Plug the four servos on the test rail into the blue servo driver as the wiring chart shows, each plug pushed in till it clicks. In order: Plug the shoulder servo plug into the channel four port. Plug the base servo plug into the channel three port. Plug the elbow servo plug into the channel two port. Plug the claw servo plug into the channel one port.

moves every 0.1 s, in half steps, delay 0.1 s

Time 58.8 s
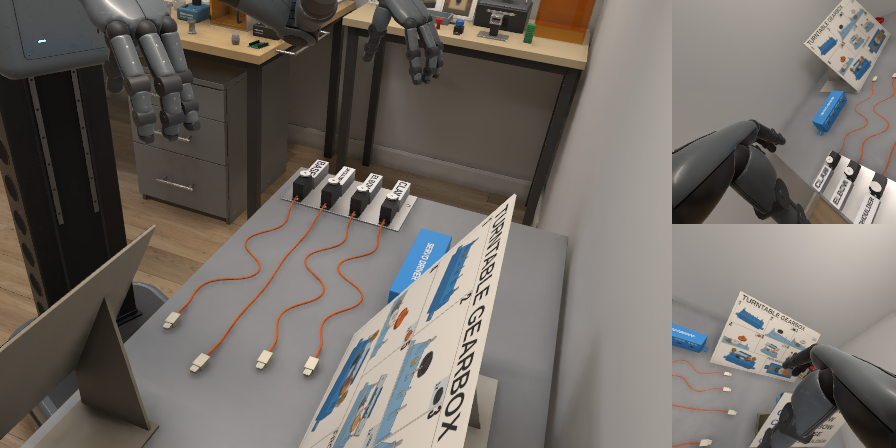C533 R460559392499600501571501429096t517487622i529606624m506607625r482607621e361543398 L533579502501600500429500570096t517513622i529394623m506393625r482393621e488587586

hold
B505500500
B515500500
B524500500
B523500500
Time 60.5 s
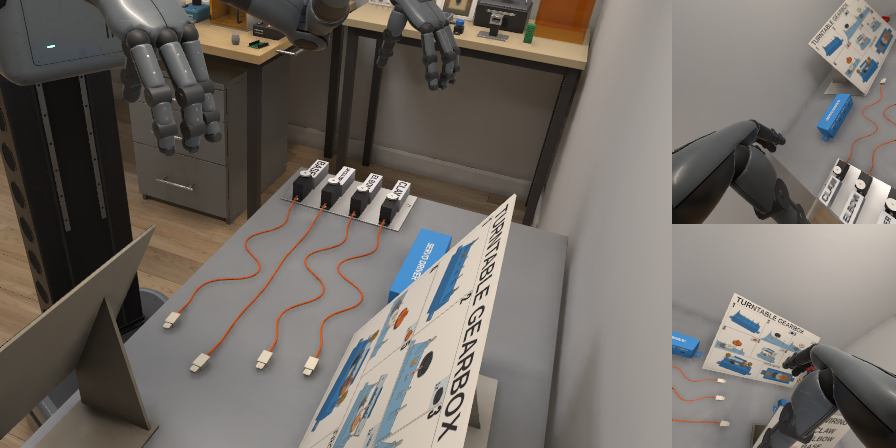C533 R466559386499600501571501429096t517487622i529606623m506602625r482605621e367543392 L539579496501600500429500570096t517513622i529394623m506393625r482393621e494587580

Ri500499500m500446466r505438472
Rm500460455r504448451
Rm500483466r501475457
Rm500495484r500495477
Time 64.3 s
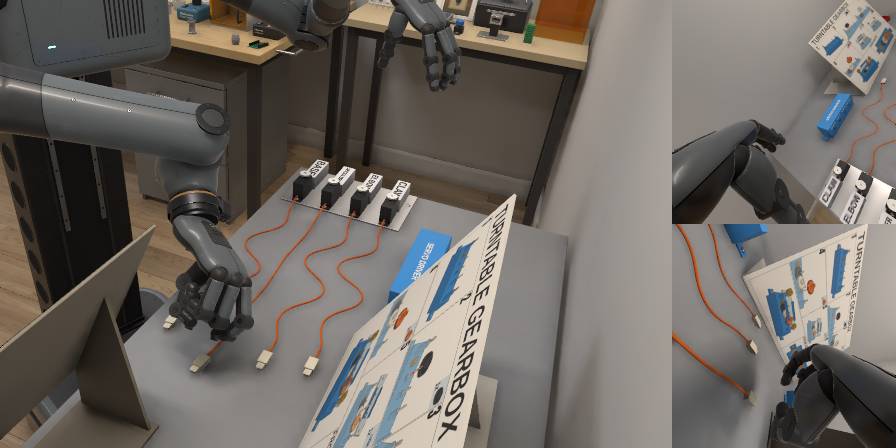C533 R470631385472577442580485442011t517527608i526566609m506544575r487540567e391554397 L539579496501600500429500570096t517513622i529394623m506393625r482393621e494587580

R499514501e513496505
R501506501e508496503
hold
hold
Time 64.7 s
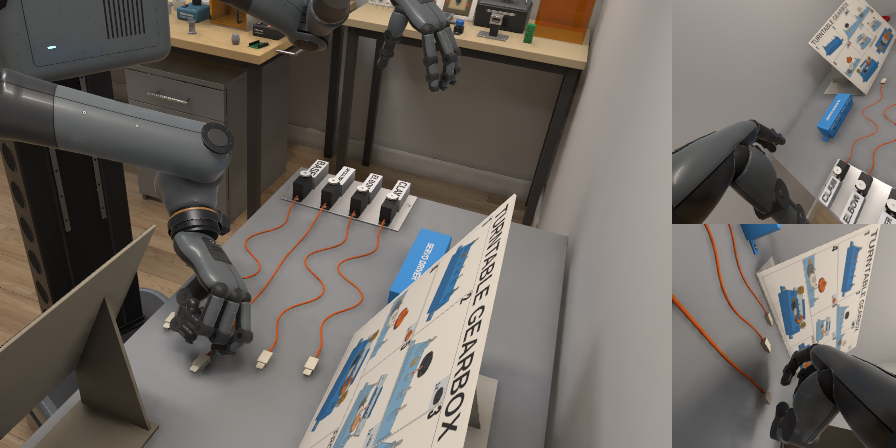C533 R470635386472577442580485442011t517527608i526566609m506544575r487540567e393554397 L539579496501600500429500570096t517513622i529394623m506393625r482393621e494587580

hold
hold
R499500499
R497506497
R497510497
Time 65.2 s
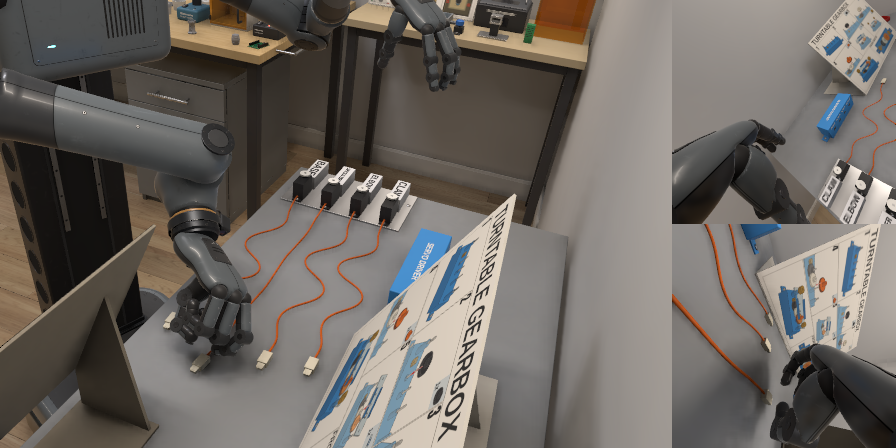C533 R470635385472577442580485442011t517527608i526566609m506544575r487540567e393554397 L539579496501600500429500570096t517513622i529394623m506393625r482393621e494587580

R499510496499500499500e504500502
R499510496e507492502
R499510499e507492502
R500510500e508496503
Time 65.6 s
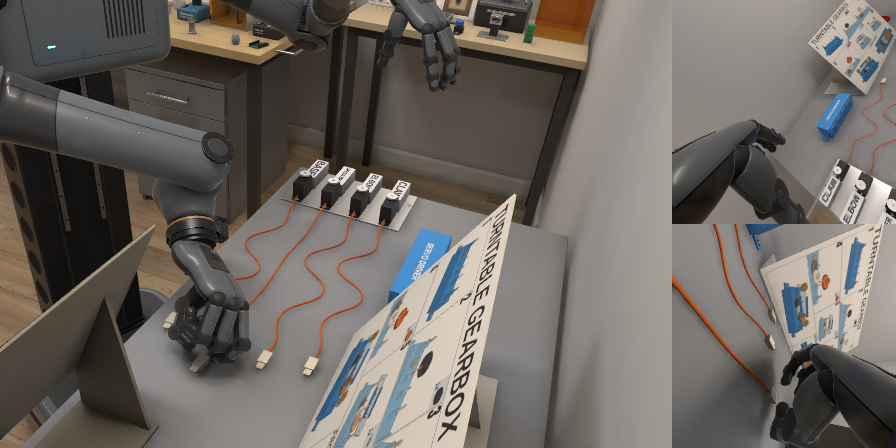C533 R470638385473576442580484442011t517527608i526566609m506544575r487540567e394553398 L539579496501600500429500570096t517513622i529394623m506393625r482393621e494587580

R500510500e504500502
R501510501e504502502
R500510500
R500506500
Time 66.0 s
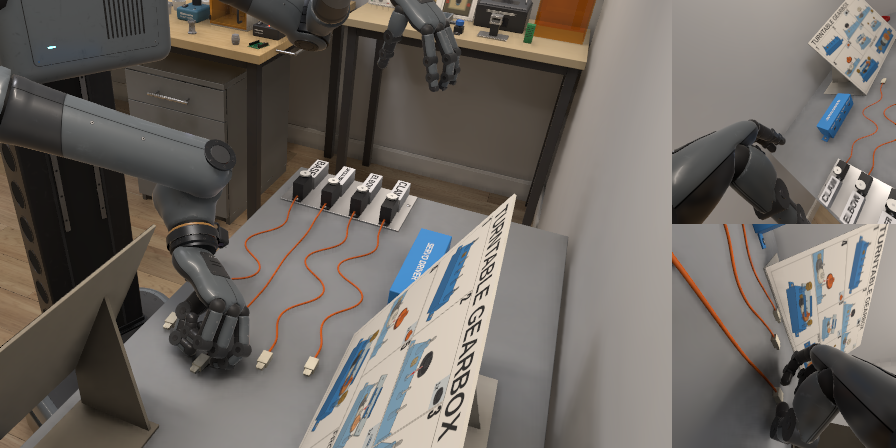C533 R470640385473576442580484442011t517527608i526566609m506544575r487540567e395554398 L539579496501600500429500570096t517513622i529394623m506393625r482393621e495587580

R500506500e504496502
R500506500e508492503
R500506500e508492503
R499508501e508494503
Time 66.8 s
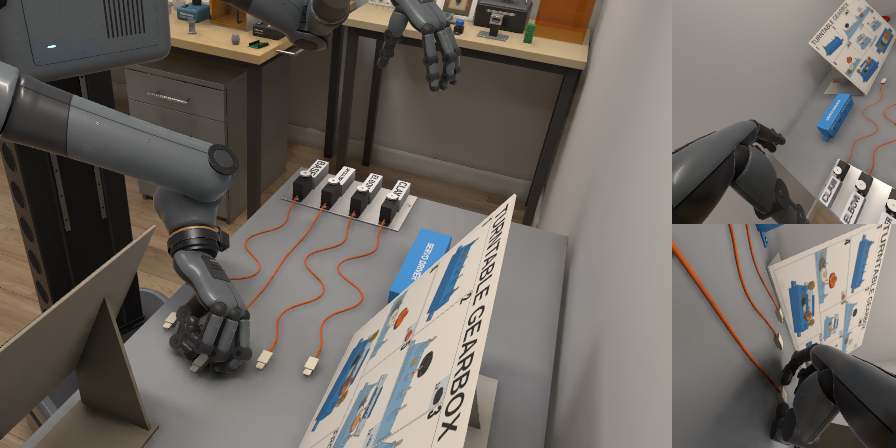C533 R470641385473576442580484442012t517526607i526566609m506544575r487540567e397553399 L539579496501600500429500570096t517513622i529394623m506393625r482393621e494587580

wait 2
Rt500502501i500497500
Rt500505501i500495500
Ri499495500
Rt500503500i499495500
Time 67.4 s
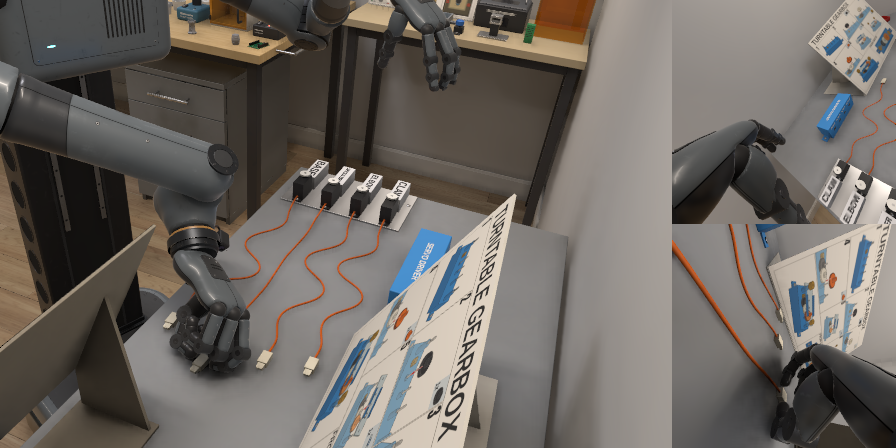C533 R470641385473576442580484442007t517529608i525562609m506544575r487540567e397553399 L539579496501600500429500570096t517513622i529394623m506393625r482393621e494587580

Ri499495500
R497500500t500501500i500495500
Rt500503500i499495500
R500500500t501502498i500497498
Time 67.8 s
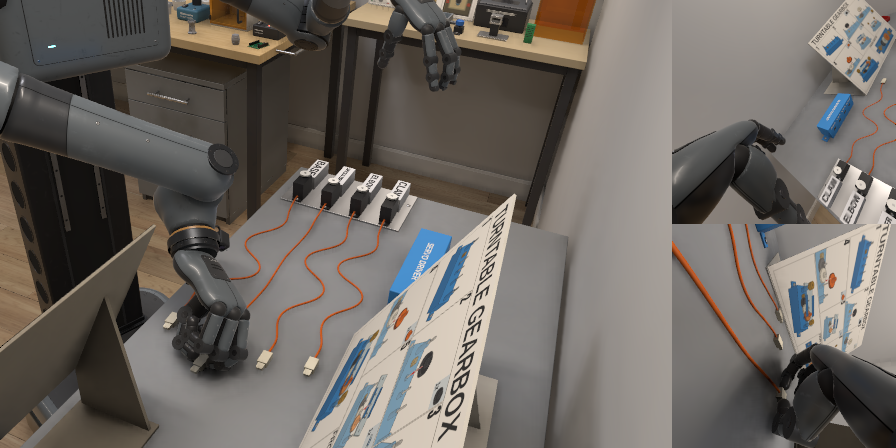C533 R470641385473576442580484442003t517531608i525557609m506544575r487540567e396553399 L539579496501600500429500570096t517513622i529394623m506393625r482393621e494587580

R500500500t502511494i500491494m500500497r500500497
Rt503517490i499485489
Rt502512494i499489493m500500497r500500497
Rt501507497i499492495m500500497r500500497
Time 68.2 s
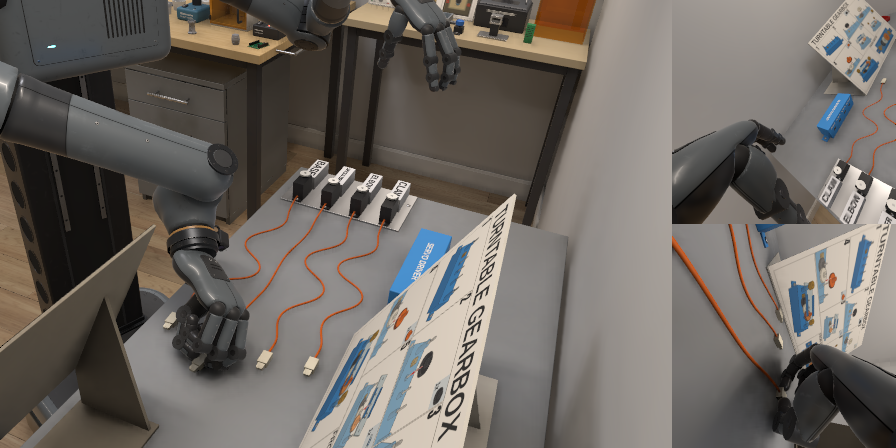C533 R470641385473576442580484442001t517533607i525556609m506544572r487540564e397553399 L539579496501600500429500570096t517513622i529394623m506393625r482393621e494587580

R500500500m500500497r500500497
Rm500500497r500500497
Rm500500497r500500497
hold
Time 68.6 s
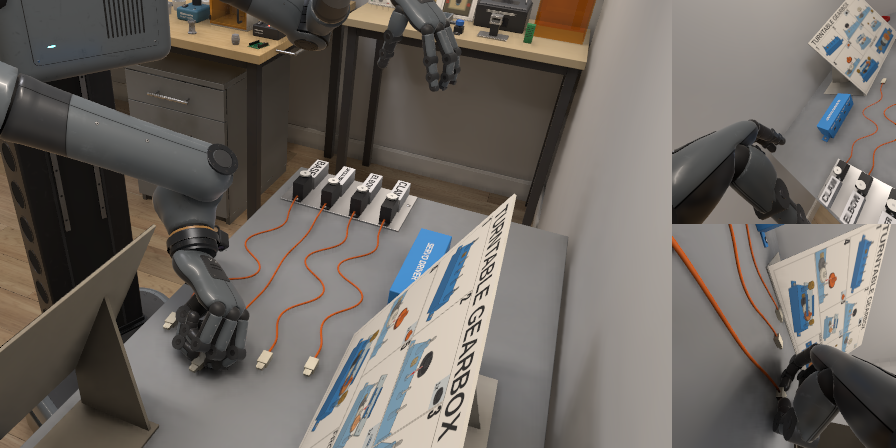C533 R470641385473576442580484442001t517532607i525556609m506544567r487540559e397553399 L539579496501600500429500570096t517513622i529394623m506393625r482393621e494587580

Rm500500497r500501497
R500498500500498500500
R504484504500492500500m500500497
R508468509500486500500m500501498r500501499
R516460515500476500500
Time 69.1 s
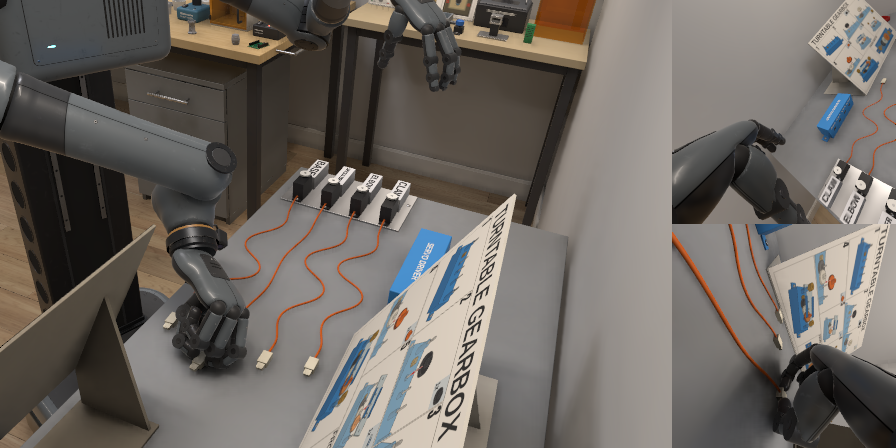C533 R471637386476576440583484447001t517532607i525556609m506544564r487541557e395550398 L539579496501600500429500570096t517513622i529394623m506393625r482393621e494587580

R523464522501468501500
R530474526500466503500
R534486531500464503500t501509497i499491495r500501500
R536494532501464501500t501508497i499492495
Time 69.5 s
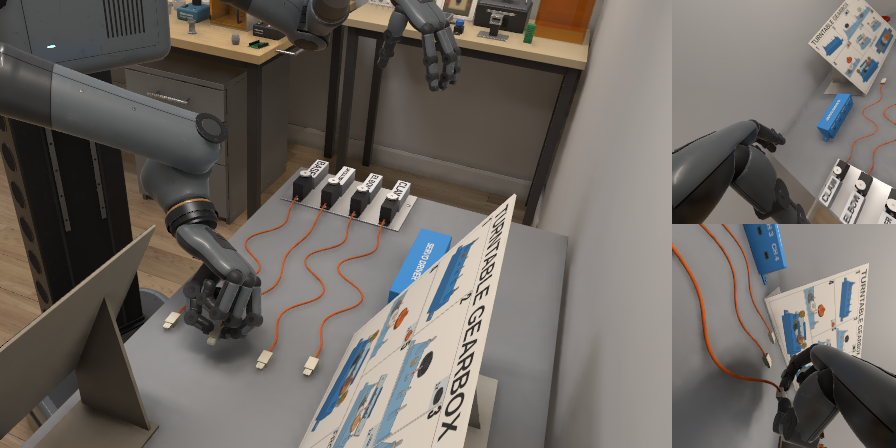C533 R478632391491576436594486469001t517533607i525556609m506545564r486542556e394544397 L539579496501600500429500570096t517513622i529394623m506393625r482393621e494587580

R536496529500464500500
R536496529500464500500
R537496531501464501500t502509496i499490494
R539496532501464501500t502512494i499488492
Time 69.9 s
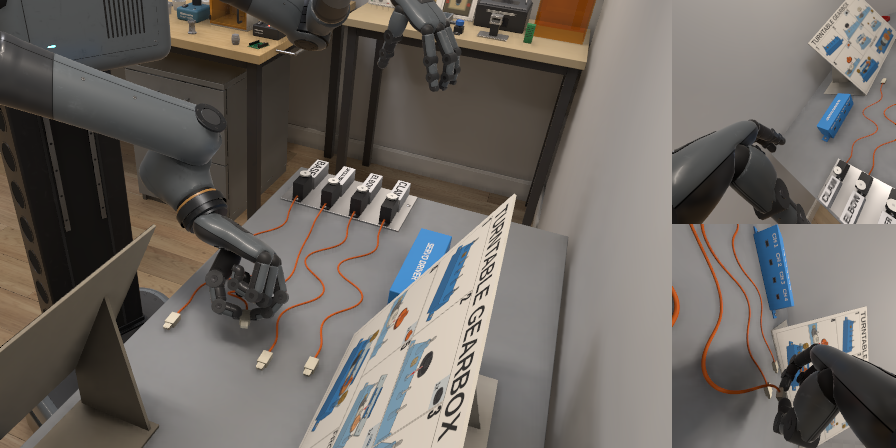C533 R485631397505576436599487492001t517533607i525556609m506545564r486543557e394542398 L539579496501600500429500570096t517513622i529394623m506393625r482393621e494587580

R539496532500464500500t503514494i499487491
R537496531500464500500t503516492i499485489
R536496529501464501500t504517491i499483488
R536496529501464501500t504518490i499482487
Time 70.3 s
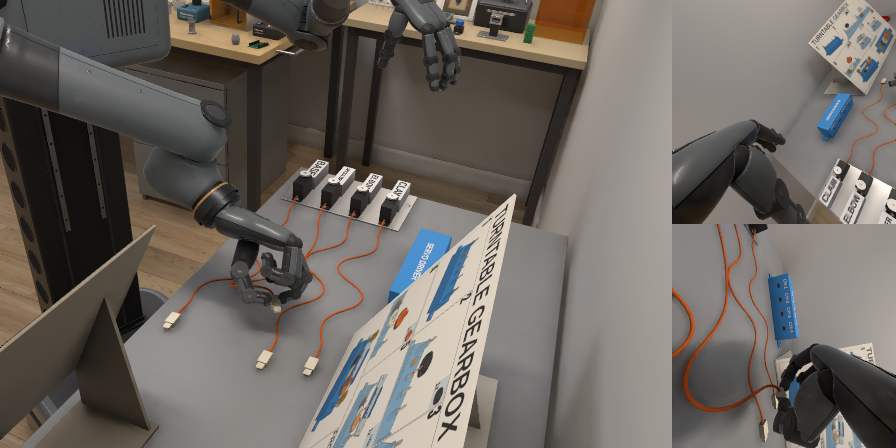C533 R496630405524577440597488523001t517533607i525556609m506545564r486543557e396540399 L539579496501600500429500570096t517513622i529394623m506393625r482393621e494587580

R537496531501464501500t503520490i498480487
R539496530501464501500
R539496530501464501500
R539496530501464501500
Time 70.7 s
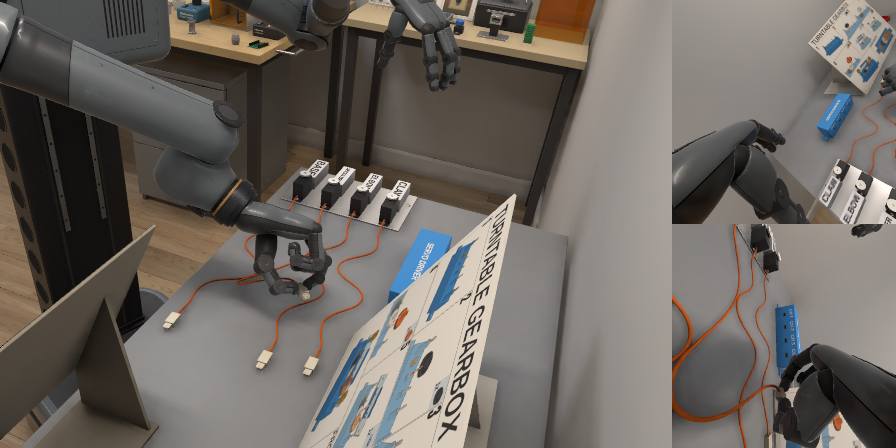C533 R505629412538577449587489548001t517533608i525556610m506545564r486543557e401537402 L539579496501600500429500570096t517513622i529394623m506393625r482393621e494587580

R537496528500464500500
R537496528501464501500t504521489i498481485
R539498527501464501500
R542500527501464501500
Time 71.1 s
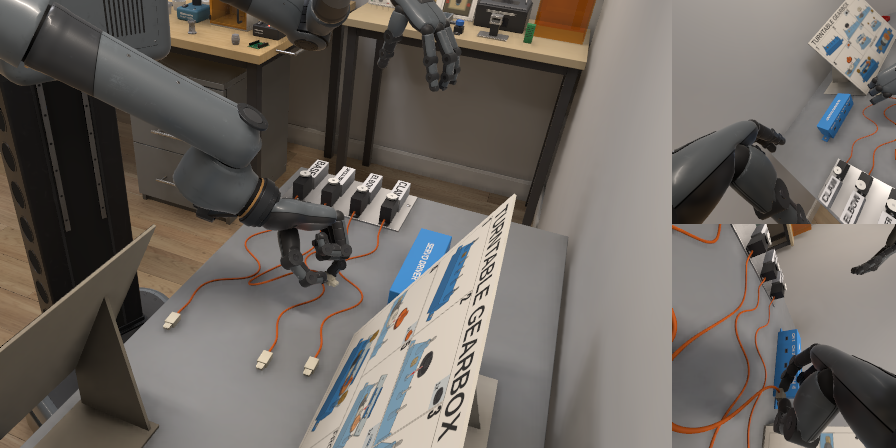C533 R512629418548578460573489567001t516533608i525556610m506545564r486543557e410533408 L539579496501600500429500570096t517513622i529394623m506393625r482393621e494587580

R542506524501464501500e550502541
R539510518500470500500e547510541
R535512514500476500500
R522512509500484500500
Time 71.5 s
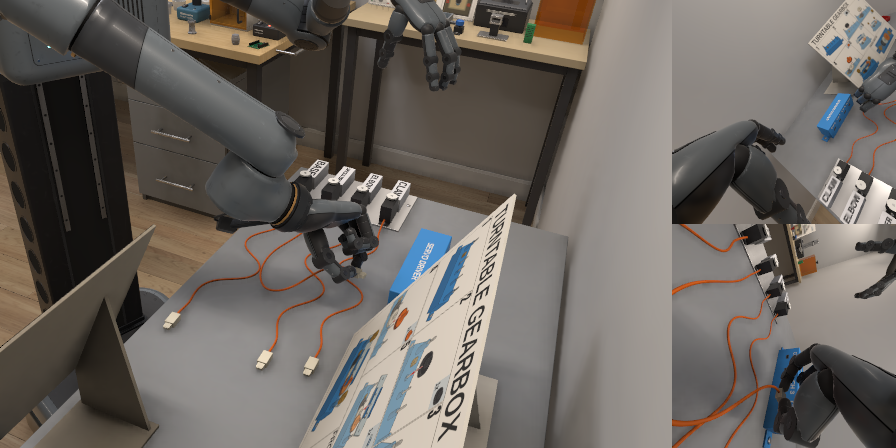C533 R521630423556578473555490583001t516533608i525556610m506545564r486543557e420535416 L539579496501600500429500570096t517513622i529394623m506393625r482393621e494587580

R510506505500492500500t504519490i499482486
Rt504518491i499483487
R500500500t503514493i499487490m500500499r500500499
Rt502509496i499490493
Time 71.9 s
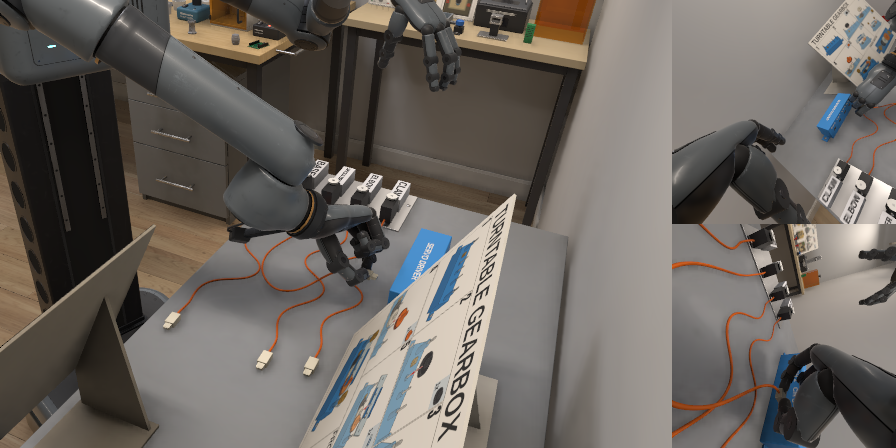C533 R524632424557579476550490586001t516533608i525556610m506545564r486543557e421537418 L539579496501600500429500570096t517513622i529394623m506393625r482393621e494587580

Rt503509496
hold
hold
R504502493
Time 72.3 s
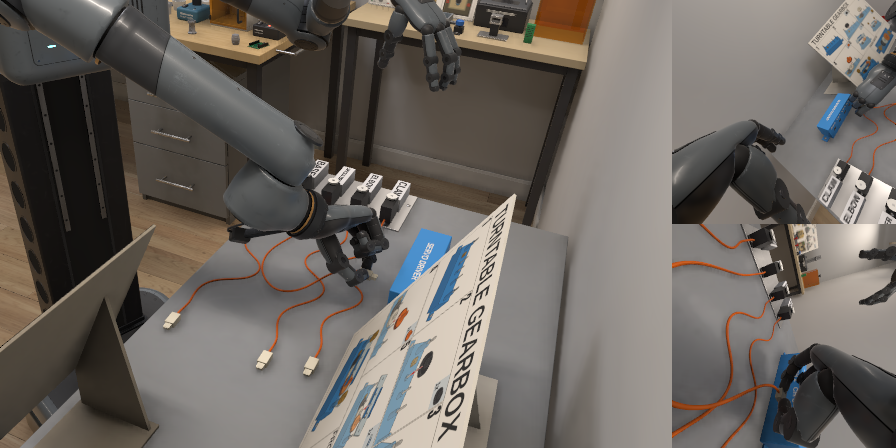C533 R524632424557578476550490586001t517532608i525556609m506545563r486543556e421537418 L539579496501600500429500570096t517513622i529394623m506393625r482393621e494587580

R510506488501500499500
R513510485
R513512485500500497500e512518513
R512510486e512516513
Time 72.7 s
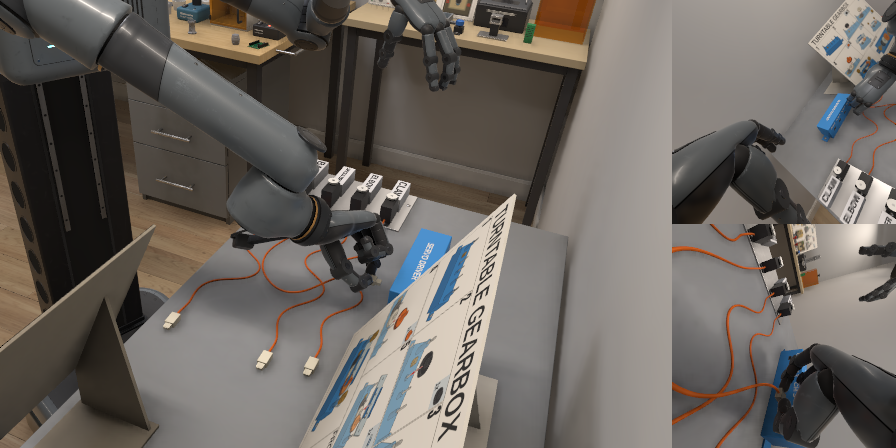C533 R526634421558578477550489586001t517532608i525555609m506545563r486543556e423540419 L539579496501600500429500570096t517513622i529394623m506393625r482393621e494587580

R512504489e504516504
R507502493e504510504
R506502495499500499500
hold
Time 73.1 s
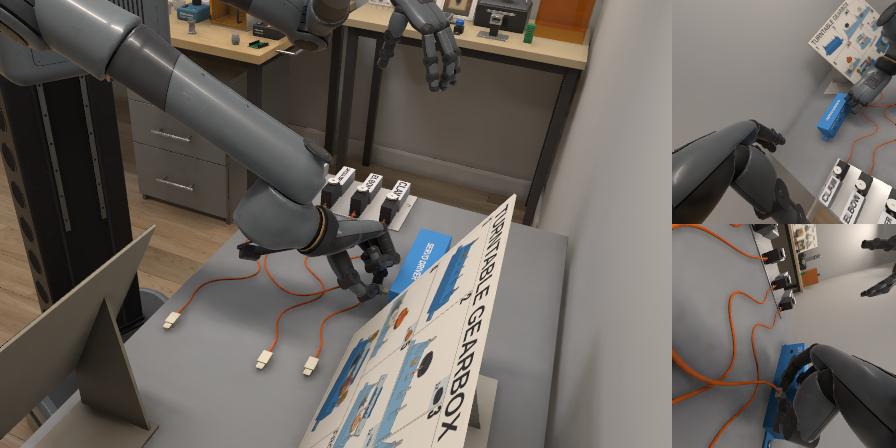C533 R528634419559578477550489586001t517532608i525555609m506545563r486543556e424543421 L539579496501600500429500570096t517513622i529394623m506393625r482393621e494587580

hold
hold
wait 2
R503498497
R506498497
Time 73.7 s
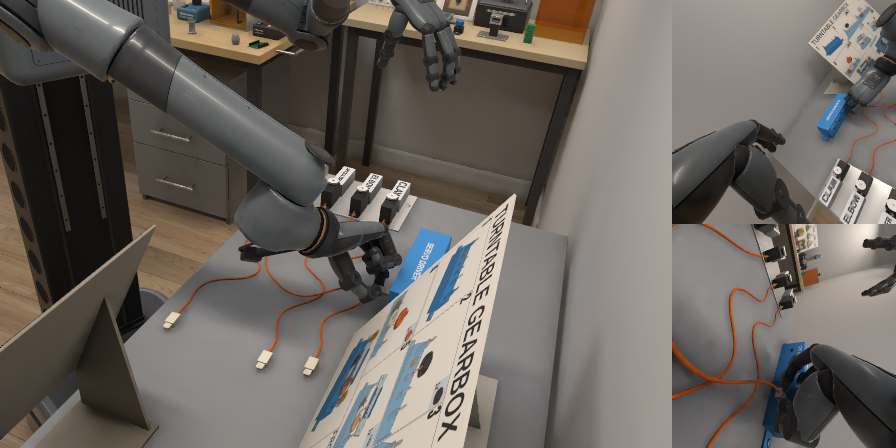C533 R529635419559577476549489586001t517532608i525555609m506545563r486543556e425543421 L539579496501600500429500570096t517513622i529394623m506393625r482393621e494587580

R507500499
R509500497
R507500496
R506500495t502512495i499488492m500500501r500500501
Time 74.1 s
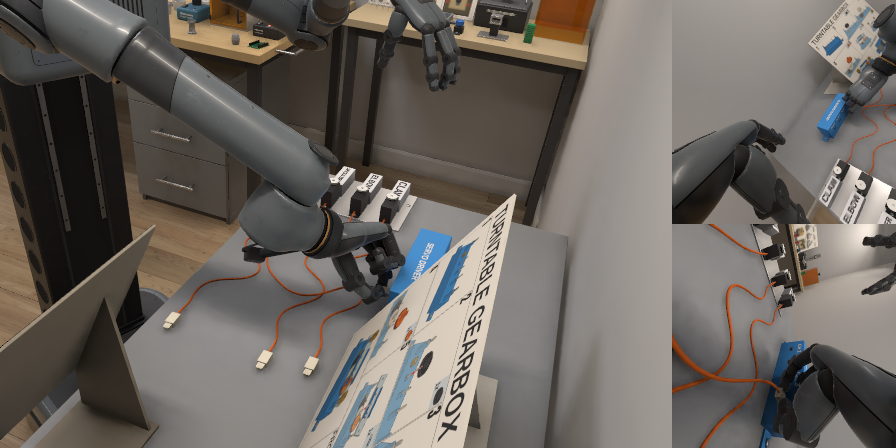C533 R530634419559577477549489586001t517532608i525555609m506545563r486543556e425544422 L539579496501600500429500570096t517513622i529394623m506393625r482393621e494587580

Rt502514494i499487491
R503500494t503516493i499485489
Rt503518491i499483487
Rt504520490i499482486
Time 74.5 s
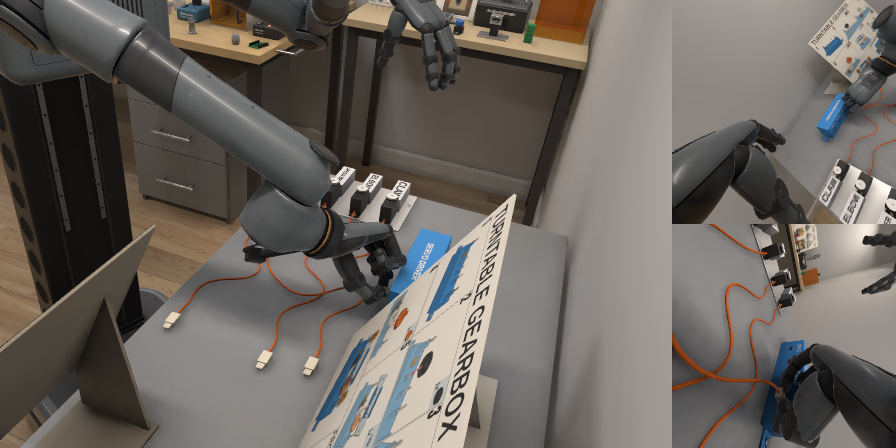C533 R530635419559577477549489586001t517532608i525555609m506545564r486543557e425544422 L539579497501600500429500570096t517513622i529394623m506393625r482393621e494587580

Rt504521489i499481485
hold
R506500495t504521488i499481486
R510500493497502500500
R512500492496502501500
R512500492
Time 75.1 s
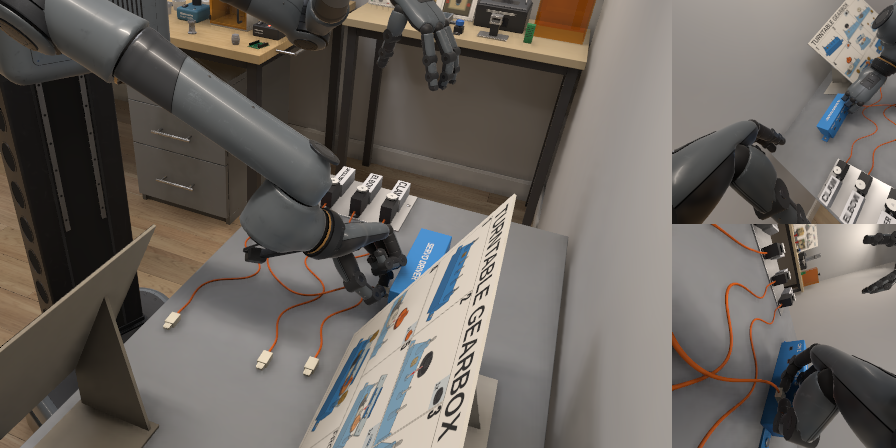C533 R530635418559577476550490586001t517532607i525555609m506545564r486543557e426544423 L539579497501600500429500570096t517513622i529394623m506393625r482393621e494587580

R512500492
R512500489501500499500
R512500489504500496500
R512502489506500497500
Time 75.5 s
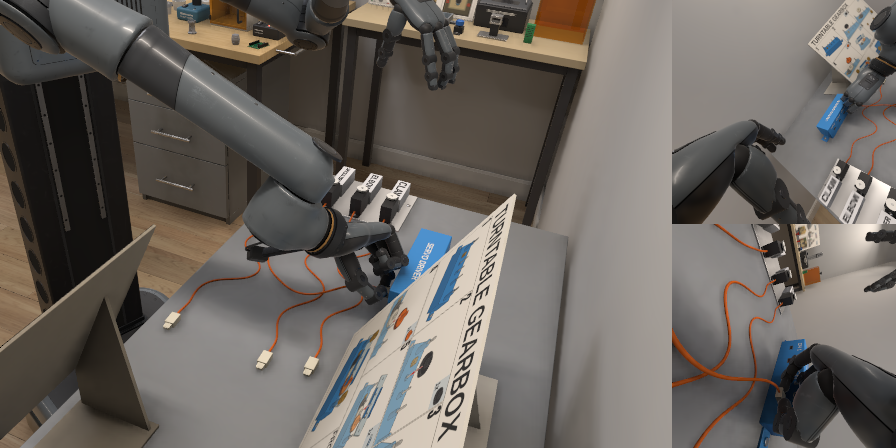C533 R531634418559578476549489586001t517532607i525555609m506545564r486543557e426545423 L538579497501600500429501570096t517513622i529394623m506393625r482393621e494587580

R512502489
R513500491497502500500
R515500489
hold
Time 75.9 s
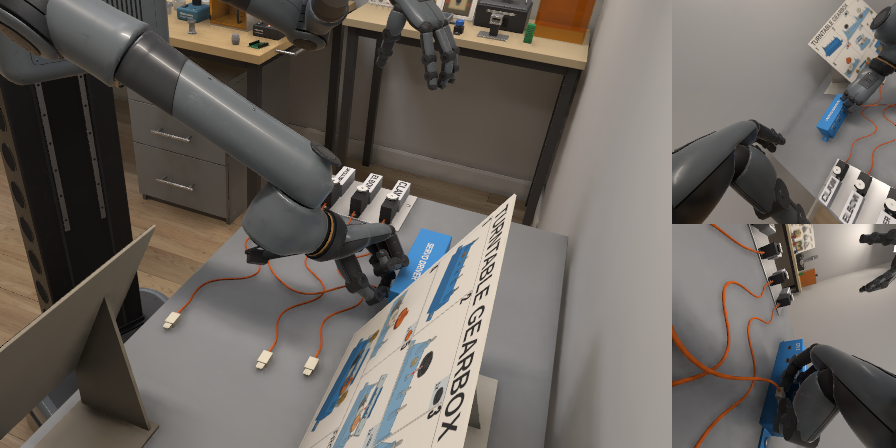C533 R531634418559578477549488586001t517532607i525555609m506545564r486543557e426546424 L538579497501600500429501570096t517513622i529394623m506393625r482393621e494587580

hold
R512500492
hold
hold
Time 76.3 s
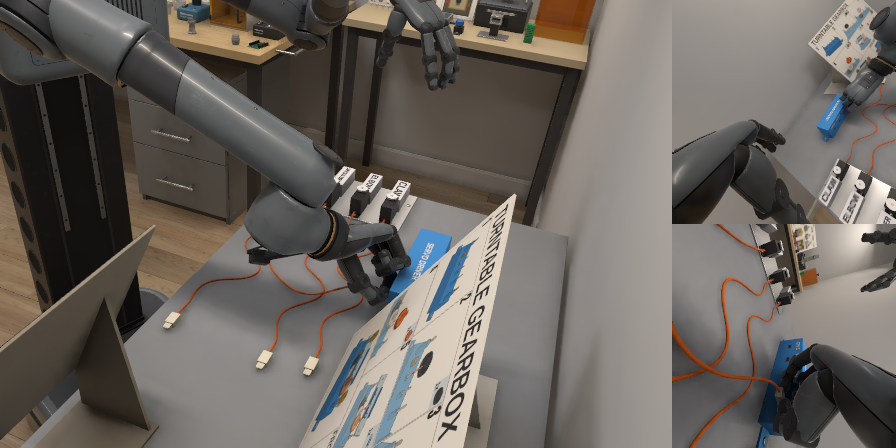C533 R531634418559577477549488587001t517532608i525555609m506545563r486543557e427546424 L538579497501600500429501570096t517513622i529394623m506393625r482393621e494587580

hold
R506500495
R503500497
R500500500
R499500501
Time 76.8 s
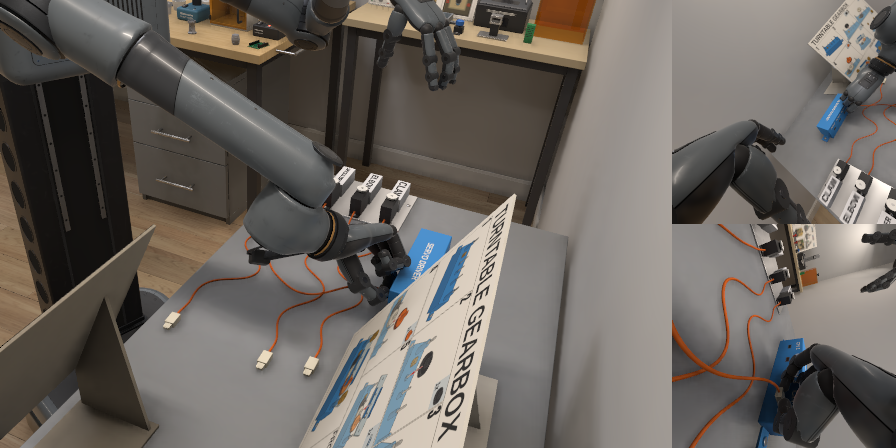C533 R531634418559577477549488586001t517532608i525555609m506545563r486543557e426545423 L539579496501600500429500570096t517513622i529394623m506393625r482393621e494587580

hold
Rt503518491i499485489m500500499r500500499
Rt503515493i499486491
Rt503515492
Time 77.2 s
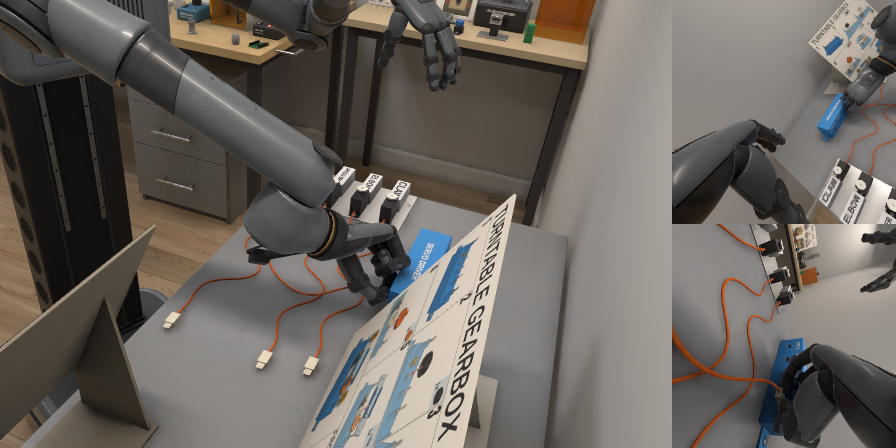C533 R531634418559577477550488586001t516532608i525555609m506545563r486543556e426545423 L539579496501600500429500570096t517513622i529394623m506393625r482393621e494587580

Rt502512494i499489493
Rt501504498i500496498
R500498500t500499500i500501500
hold
Rt500498500i500502500
Rt500497500i500503500
Rt500495500i500504500
Rt500497500
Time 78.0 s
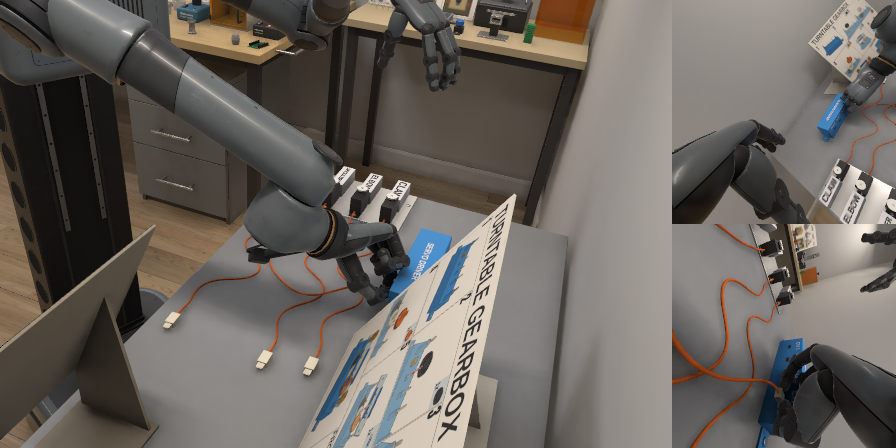C533 R531634418559577477550488586006t516529608i525558609m506545563r486543556e426545423 L539579496501600500429500570096t517513622i529394623m506393625r482393621e494587580

R496490501t501496500i501506500m500499503r500499503
R486472505t501498500i501506500m500499506r500499505
R470464503500510500500t501500500m500501507r500500506
R451474497500524500500m500500506r500499505
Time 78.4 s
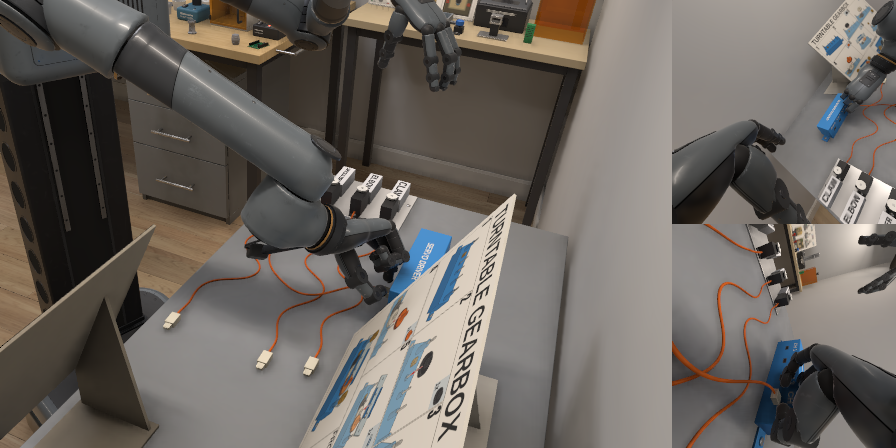C533 R529630419559577476550488586012t517525608i526565609m506544567r487542559e423538420 L539579496501600500429500570096t517513622i529394623m506393625r482393621e494587580

R441488492500532500500m500500506r500499505
R438498489500534500500r500499504
R438502489501536499500m500500503r500499503
R438502489501536499500
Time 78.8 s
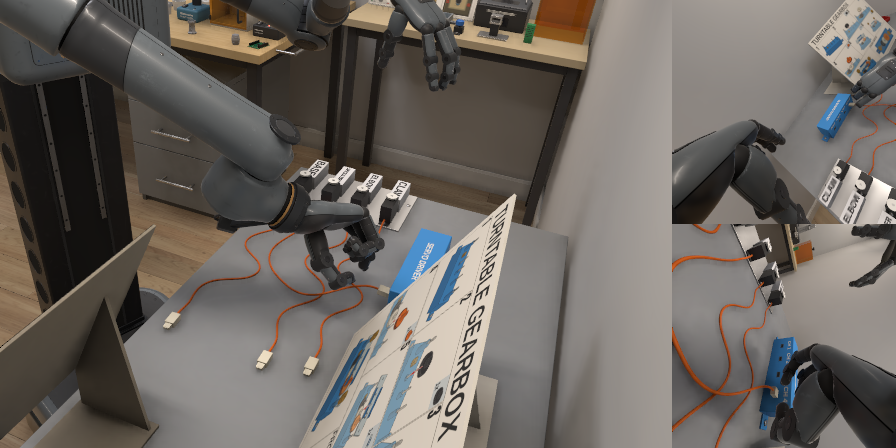C533 R516628417552577462570488571012t517526608i526566610m506544574r487541566e408536406 L539579496501600500429500570096t517513622i529394623m506393625r482393621e494587580

R440500485500536500500
R440500485499536499500
R440502485499536499500
R442502485499538499500
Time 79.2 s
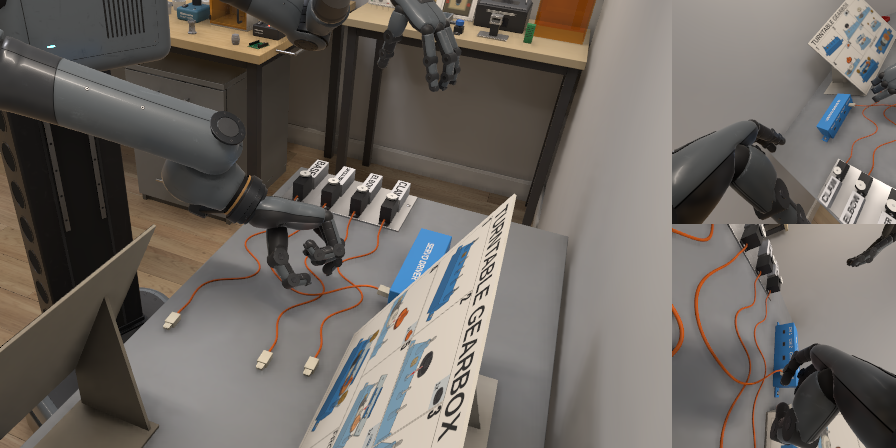C533 R501628413538577449588487546012t517526608i526566610m506544575r487540567e390549396 L539579496501600500429500570096t517513622i529394623m506393625r482393621e494587580

R441502487499538499500
R441502487500538500500
R441502487500538500500
R441502487499536499500
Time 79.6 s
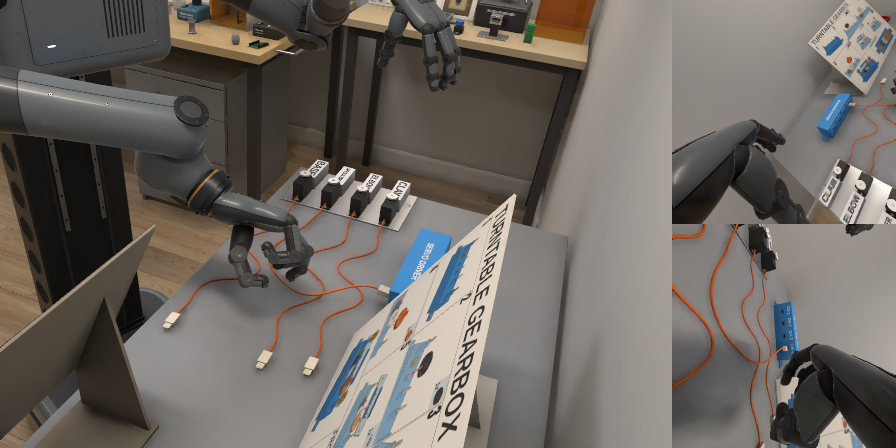C533 R487628409523576440597486519012t517526608i526566610m506544575r487540567e382555394 L539579496501600500429500570096t517513622i529394623m506393625r482393621e494587580

R442502488499536499500e492492497
R442504488500538500500e507476499
R441504487500538500500e506484500
R441504487500538500500e499496499
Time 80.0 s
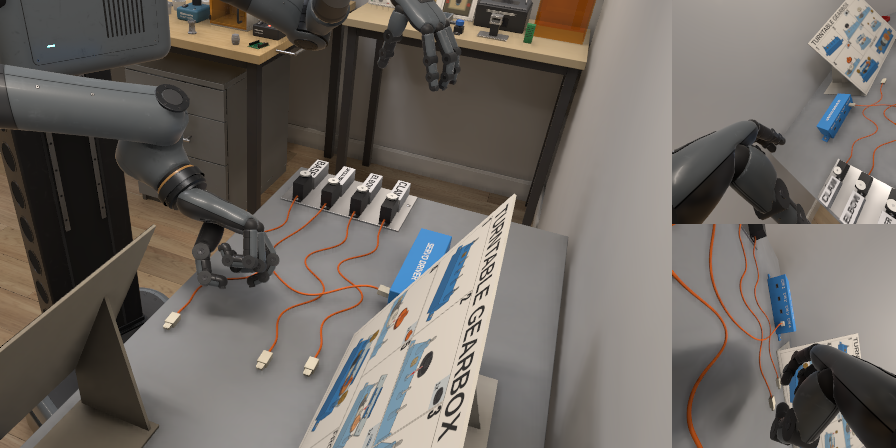C533 R475628407509576436599485495012t517526608i526566610m506544575r487540567e380552394 L539579496501600500429500570096t517513622i529394623m506393625r482393621e494587580

R444506487500538500500e497510500
R445510485500538500500e497514500
R454520489500534500500e504516502
R466530493500530500500e518516505
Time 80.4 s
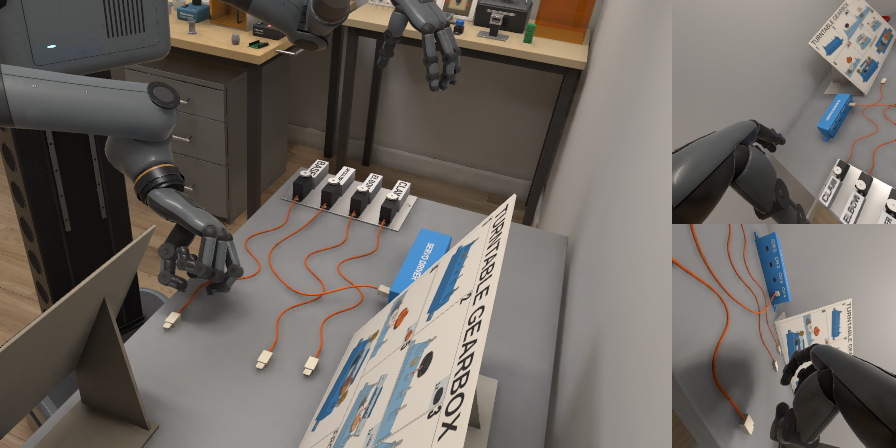C533 R463630403492576436593484468012t517526608i526566610m506544575r487540567e379555394 L539579496501600500429500570096t517513622i529394623m506393625r482393621e494587580

R479532495499522501500e521514505
R490522495500512503500e515508505
R496512498501506501500
hold
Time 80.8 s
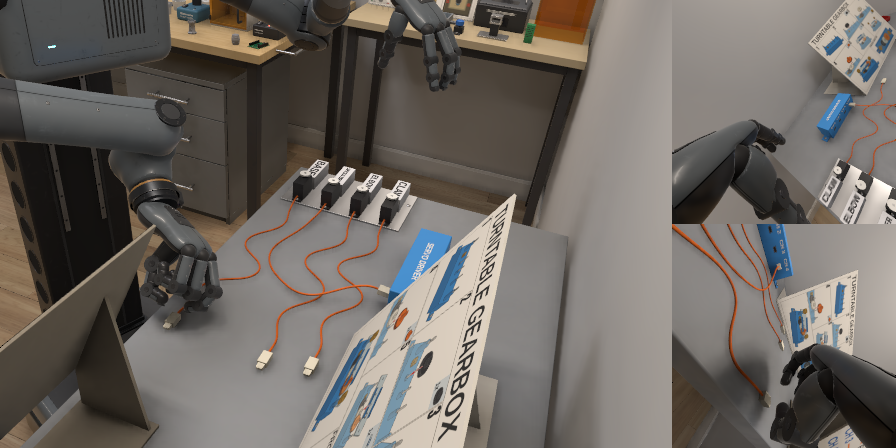C533 R458635402482576438588484455012t517526608i526566610m506544575r487540567e382557395 L539579496501600500429500570096t517513622i529394623m506393625r482393621e494587580

hold
hold
R501500501
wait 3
R499504501
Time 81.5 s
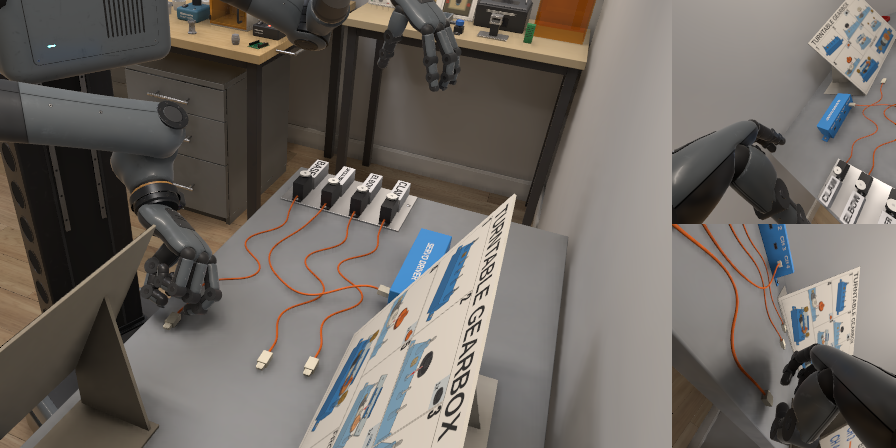C533 R458635403482576438588484455012t517526608i526566610m506544575r487540567e383557395 L539579496501600500429500570096t517513622i529394623m506393625r482393621e494587580

R497508500500502500500
R497512500e507502502
R499512501500502500500e511500503
R500510500e511498503
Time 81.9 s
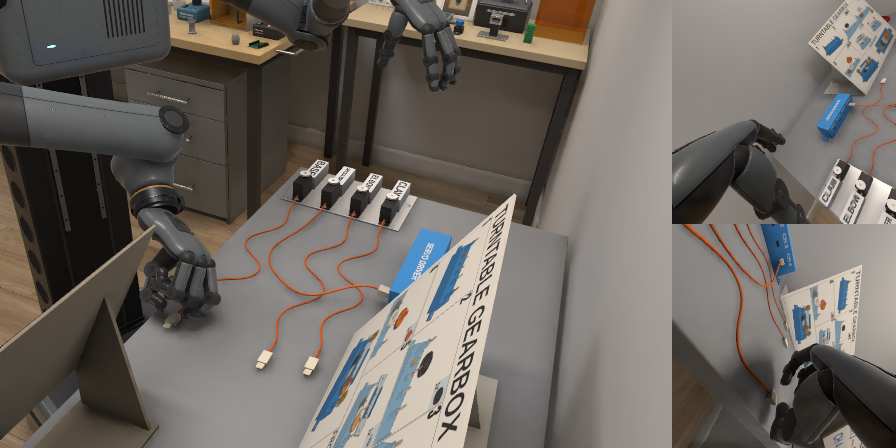C533 R458638403481576438587485454012t517526608i526566610m506544575r487540567e384558395 L539579496501600500429500570096t517513622i529394623m506393625r482393621e494587580

R499510499e511496503
R500508500
R500508500
R500508500
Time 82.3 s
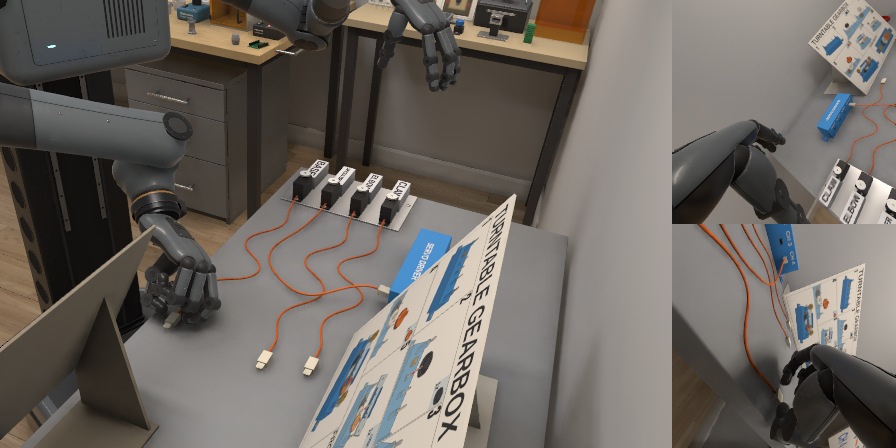C533 R458640403481576438587484454012t517526608i526566610m506544575r487540567e385558395 L539579496501600500429500570096t517513622i529394623m506393625r482393621e494587580

R499506501
R500506500e507498502
R500506500e507496502
R500500500
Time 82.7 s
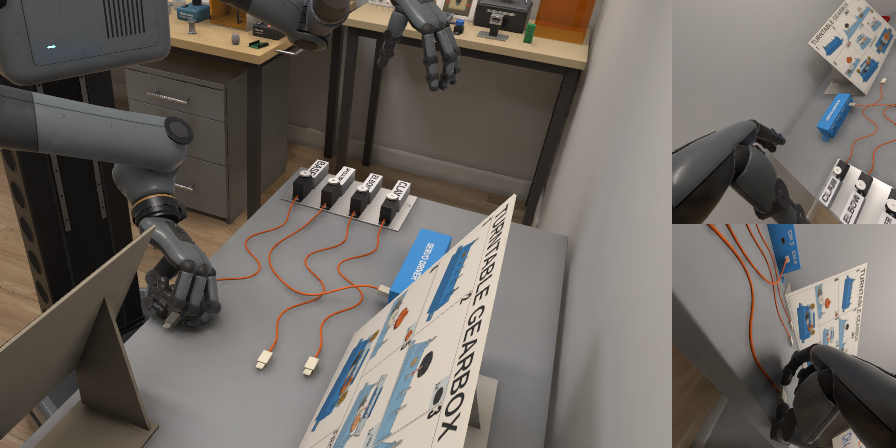C533 R458641403481576438587484454012t517526608i526566609m506544575r487540567e386557396 L539579496501600500429500570096t517513622i529394623m506393625r482393621e494587580

hold
hold
Ri500500499
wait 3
Rt500505500i499496501
hold
Ri499495500
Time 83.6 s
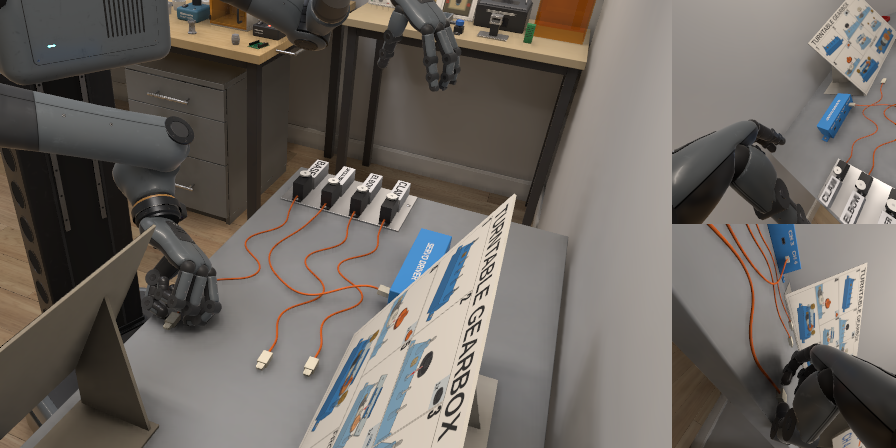C533 R458641403481576438587484454008t517529608i525564609m506544575r487540567e386557396 L539579496501600500429500570096t517513622i529394623m506393625r482393621e494587580

Ri499495500
Rt500501500i499495500
Rt500501500i499495500
Rt500503500i499495500
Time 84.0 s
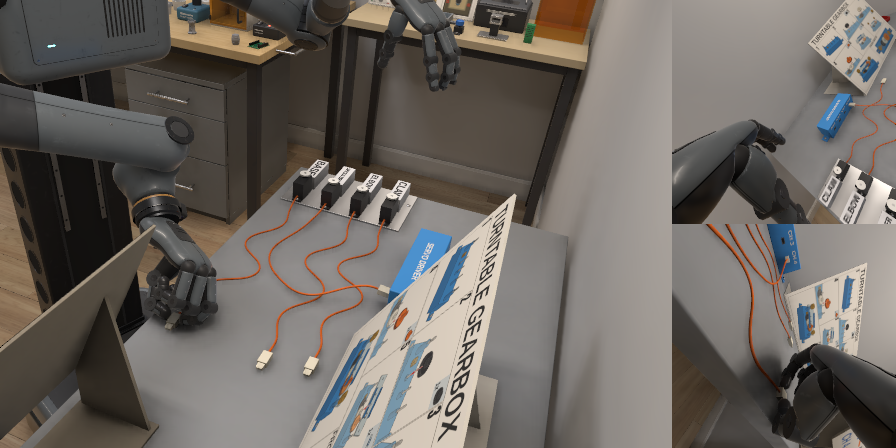C533 R458640403481576438587484454003t517531608i525558609m506544575r487540567e386557396 L539579496501600500429500570096t517513622i529394623m506393625r482393621e494587580

Rt501503498i500496498
Rt502511494i499490493m500500497r500500498
R497500500t503518490i499484488r500500497
Rt502514493i499487491m500500497r500500497
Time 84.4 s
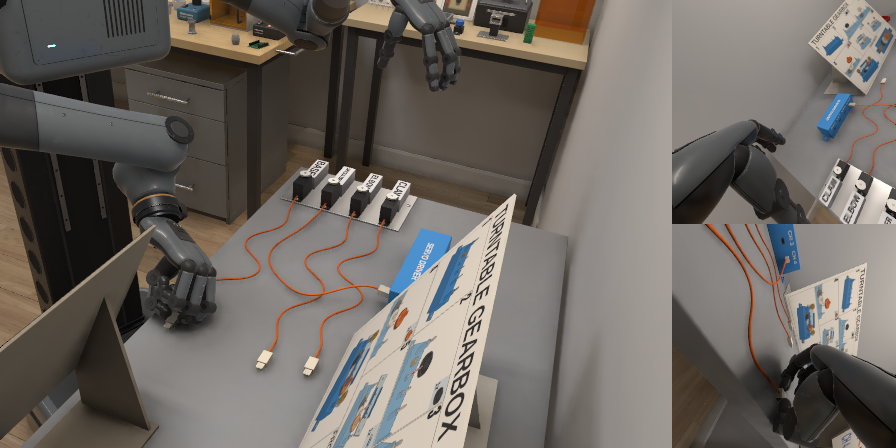C533 R458641403481577438587484454001t517533607i525556609m506544573r487540565e386557396 L539579496501600500429500570096t517513622i529394623m506393625r482393621e494587580

R500500500t501509496i499491494m500500497r500500497
Rt501507497i499492495m500500497r500500497
Rm500500497r500500497
Rm500500497r500500497
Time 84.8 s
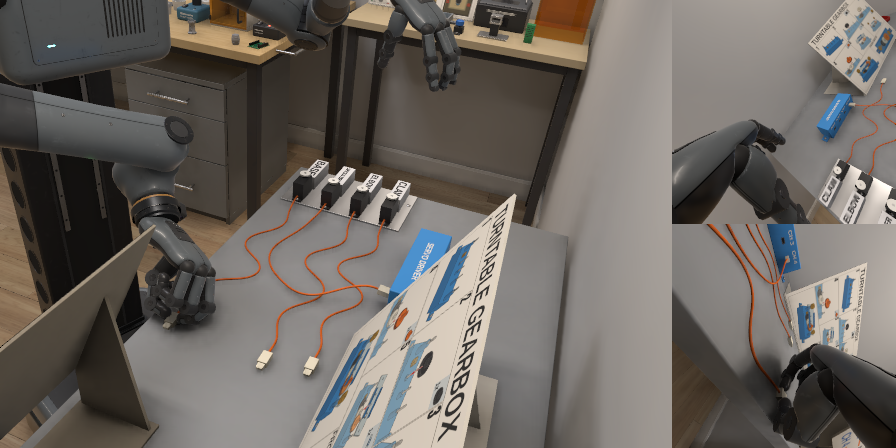C533 R458641403481576438587484454001t517533607i525556609m506544569r487540561e386557396 L539579496501600500429500570096t517513622i529394623m506393625r482393621e494587580

hold
Rm500500497r500501498
R506488503500498500500
R512468507500492500500e509464497
R522452512500484500500m500501498r500501498e511444498
